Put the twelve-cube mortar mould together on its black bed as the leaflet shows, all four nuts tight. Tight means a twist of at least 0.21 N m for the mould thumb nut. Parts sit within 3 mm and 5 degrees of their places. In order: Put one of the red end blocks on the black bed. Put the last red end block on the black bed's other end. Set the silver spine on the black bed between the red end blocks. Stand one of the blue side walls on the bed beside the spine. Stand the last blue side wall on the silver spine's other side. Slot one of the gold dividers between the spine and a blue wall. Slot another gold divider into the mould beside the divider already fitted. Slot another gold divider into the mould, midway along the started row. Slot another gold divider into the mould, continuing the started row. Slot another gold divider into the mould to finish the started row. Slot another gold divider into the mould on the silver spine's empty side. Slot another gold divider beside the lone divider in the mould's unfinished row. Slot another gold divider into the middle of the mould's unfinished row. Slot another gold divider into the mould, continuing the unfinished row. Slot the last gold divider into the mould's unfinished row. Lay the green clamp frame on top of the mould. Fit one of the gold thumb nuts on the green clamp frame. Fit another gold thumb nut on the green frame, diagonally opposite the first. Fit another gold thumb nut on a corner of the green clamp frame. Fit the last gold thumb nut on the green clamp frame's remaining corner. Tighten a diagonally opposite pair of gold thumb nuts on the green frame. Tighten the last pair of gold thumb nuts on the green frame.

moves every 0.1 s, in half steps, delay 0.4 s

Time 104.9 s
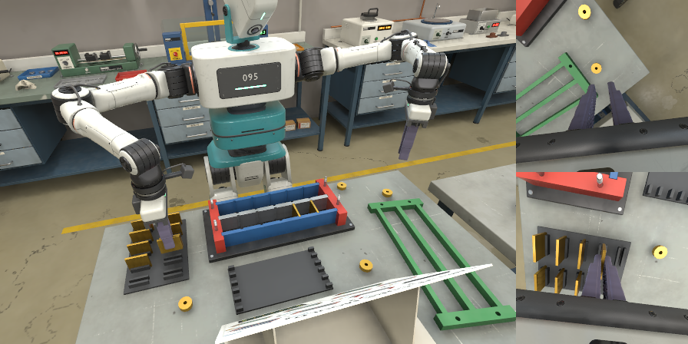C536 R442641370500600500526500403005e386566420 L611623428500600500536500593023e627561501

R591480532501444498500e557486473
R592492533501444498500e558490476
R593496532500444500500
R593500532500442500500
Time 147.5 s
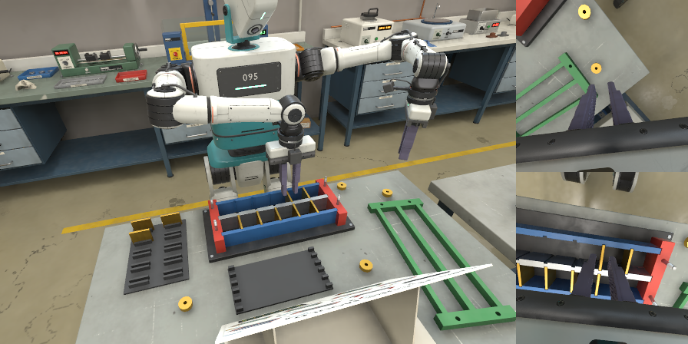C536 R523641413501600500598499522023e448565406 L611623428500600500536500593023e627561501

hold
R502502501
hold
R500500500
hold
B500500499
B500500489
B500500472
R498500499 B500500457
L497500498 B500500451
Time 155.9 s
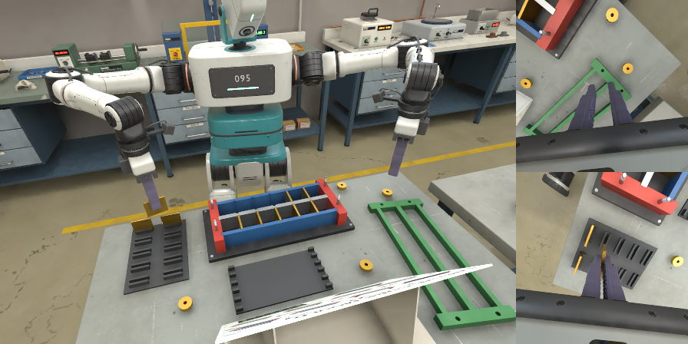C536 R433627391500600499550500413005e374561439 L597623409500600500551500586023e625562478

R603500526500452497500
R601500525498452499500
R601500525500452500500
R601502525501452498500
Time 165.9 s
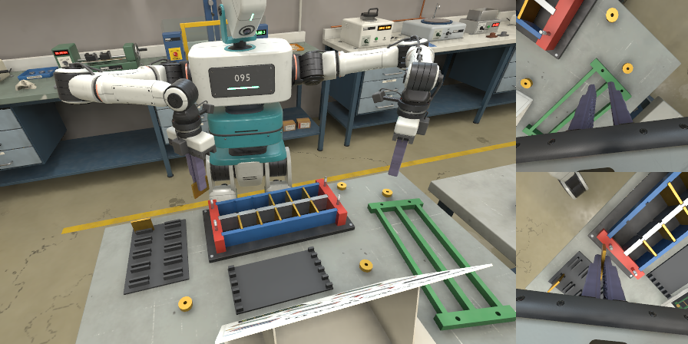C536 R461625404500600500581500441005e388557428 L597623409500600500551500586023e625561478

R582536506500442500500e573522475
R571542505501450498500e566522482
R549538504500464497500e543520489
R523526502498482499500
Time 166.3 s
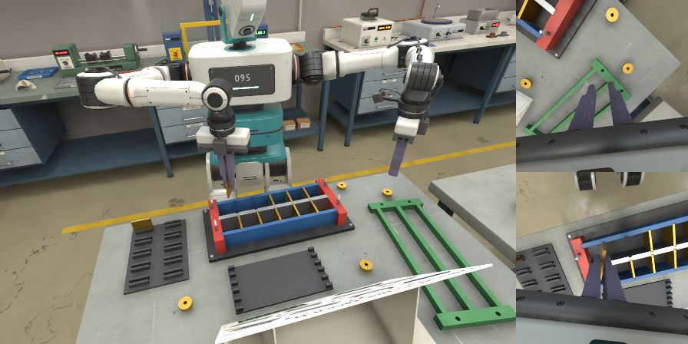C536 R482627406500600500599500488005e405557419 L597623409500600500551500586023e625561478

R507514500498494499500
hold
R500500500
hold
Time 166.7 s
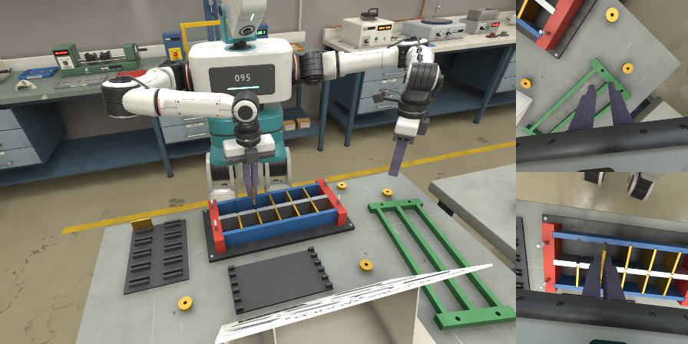C536 R495636407500600501598500521005e420562415 L597623409500600500551500586023e625561478

hold
R500504500
R500512500
R500516500
R500518500
R500526500
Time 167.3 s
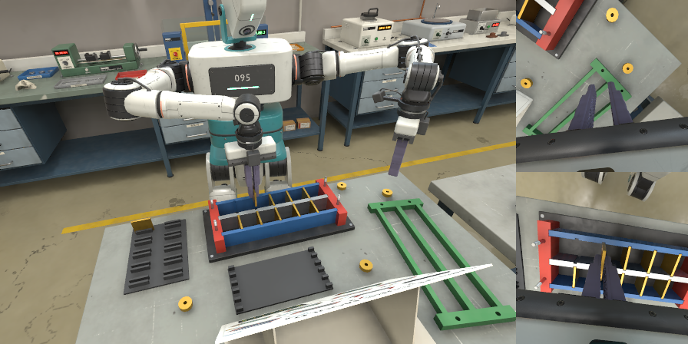C536 R496637407500600500597500522005e421563415 L597623409500600500551500586023e625561478

R500534500
R500538500
R500538500
R500532500
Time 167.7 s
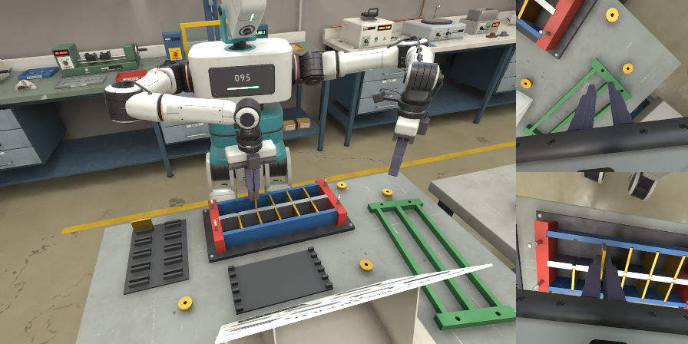C536 R496640407500600500598500522005e421565415 L597623409500600500551500586023e625561478

R500522500
R500510500
hold
hold
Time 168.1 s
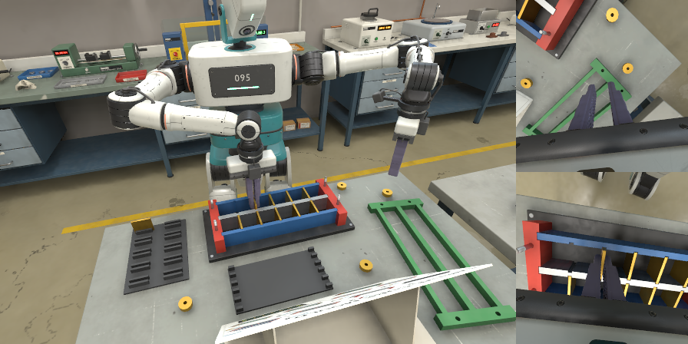C536 R496649407500600500597500522005e422569414 L597623409500600500551500586023e625561479

R500500500500500500518
hold
hold
hold
hold
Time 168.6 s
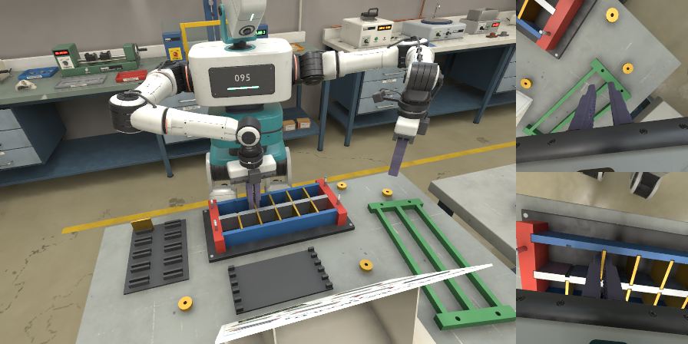C536 R496652407500600500598500522005e422571414 L597623409500600500551500586023e625561479

hold
R500494500
R500486500
R500468500
R500448500
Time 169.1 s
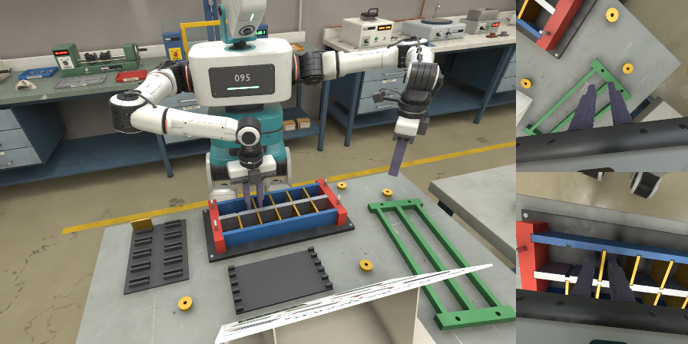C536 R496652407500600500598500522023e422571414 L597623409500600500551500586023e625561478

R491436498500504500500
R480432497500510500500
R456440495502522501500
R429458492502538501500
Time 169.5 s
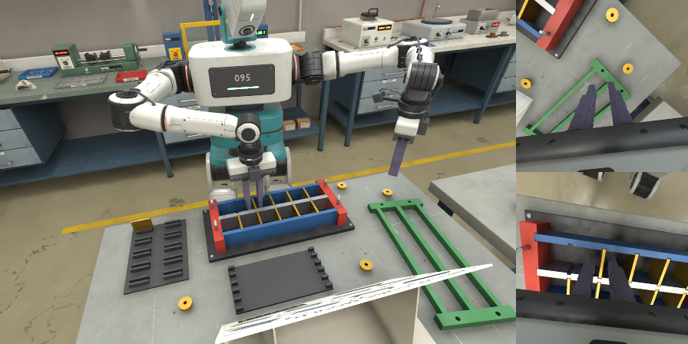C536 R496648407500600500598500522023e422569414 L597623409500600500551500586023e625561478

R408476489500550500500
R401490489500554500500e409488532
R398498489502554501500e413494537
R400500488502554501500e416500543
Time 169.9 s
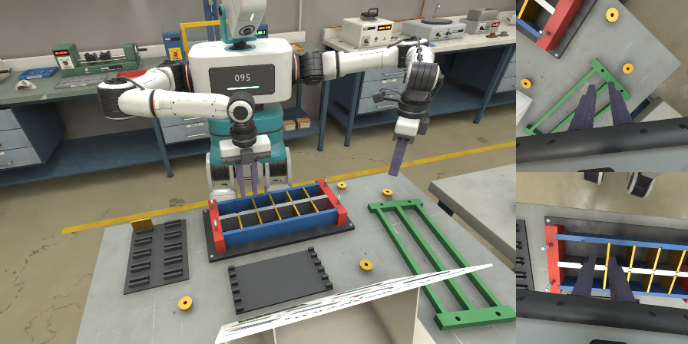C536 R491634407500600500599500513023e416562416 L597623409500600500551500586023e625561479

R398502487502556501500e420502548
R397500488500556503500
R398502489500554503500
R400506488500554500500
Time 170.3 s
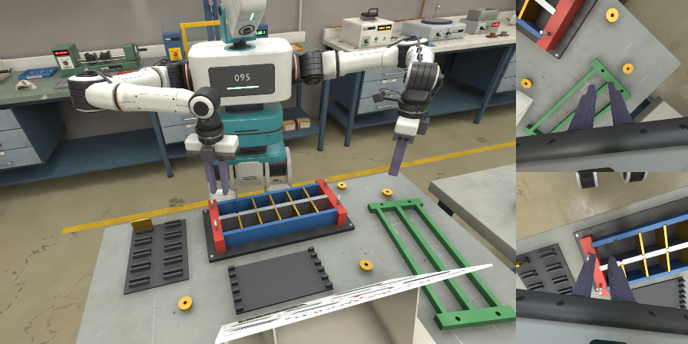C536 R469630404501600500596499473023e396560423 L597623409500600500551500586023e625561479

R400516488500554500500
R401530489500552503500
R406540490500550503500
R411544489499548502500e464518548
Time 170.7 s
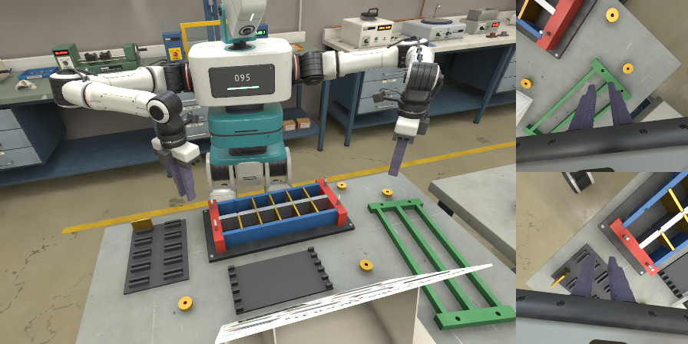C536 R446631401500600500576500435023e378561434 L597623409500600500551500586023e625561479

R426540490499540502500e474512538
R448526494500528500500
R472516497500516500500
R488506499
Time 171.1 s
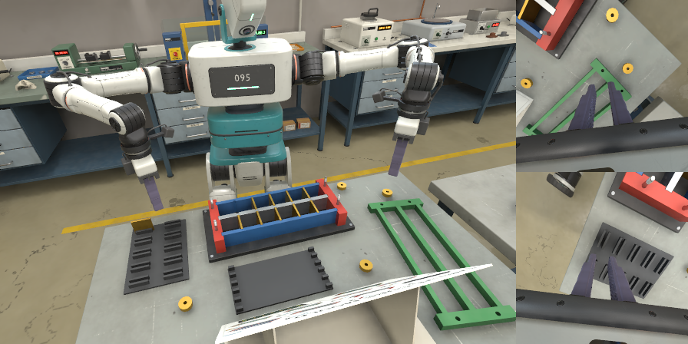C536 R424637399500600500544500410023e366566447 L597623409500600500551500586023e625561479

hold
hold
hold
hold
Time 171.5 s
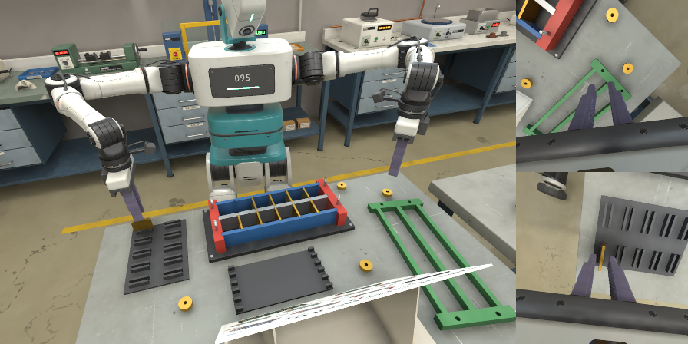C536 R412643397501600500522500402023e362568454 L597623409500600500551500586023e625561479

R503500500
hold
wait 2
R500504500
R500512500
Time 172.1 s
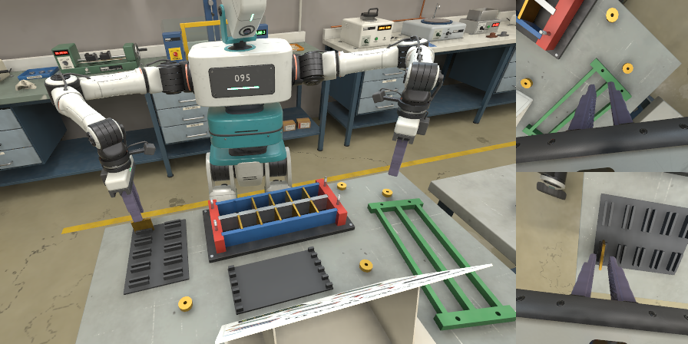C536 R412643397500600500522500402023e362568454 L597623409500600500551500586023e625561478

R500522500
R500530500
R500532500
R500530500
R500522500
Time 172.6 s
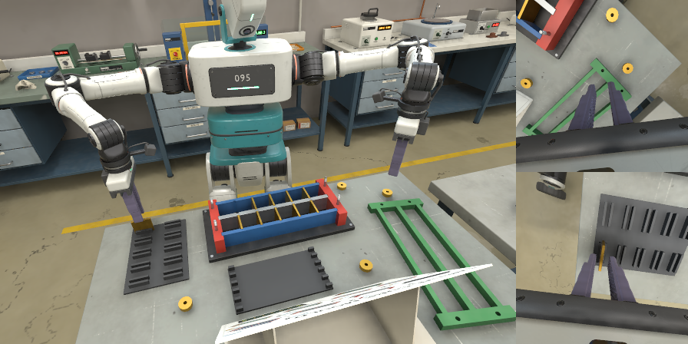C536 R412645397500600500522500402023e362569453 L597623409500600500551500586023e625561478

R500514500
R500508500
hold
hold
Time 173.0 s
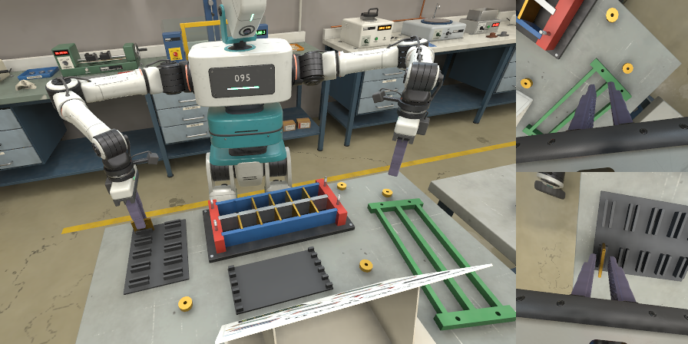C536 R412651397500600500522500402023e362571453 L597623409500600500551500586023e625561478

hold
R500498500502500501477
hold
hold
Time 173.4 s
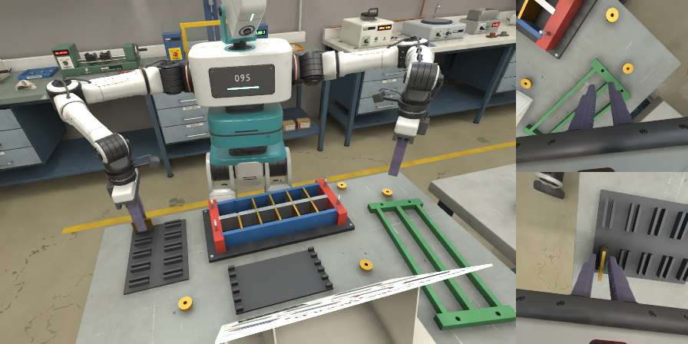C536 R412653397500600500522500402023e363571452 L597623409500600500551500586023e625561478

hold
hold
hold
hold
hold
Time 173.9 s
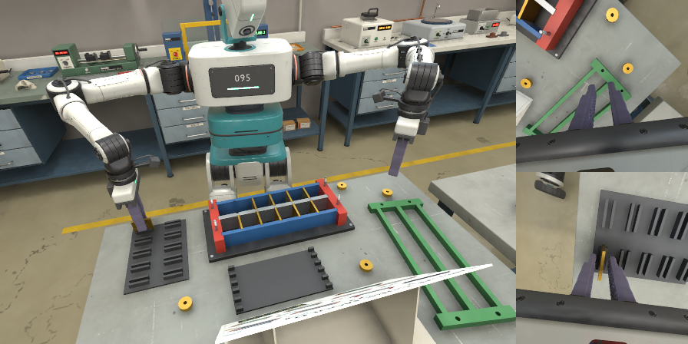C536 R412653397500600500522500402023e363571452 L597623409500600500551500586023e625561478

R500496500
R500486500
R500464500
R504444501498498499500
R520428503500488500500
R544420505502472501500e517466477
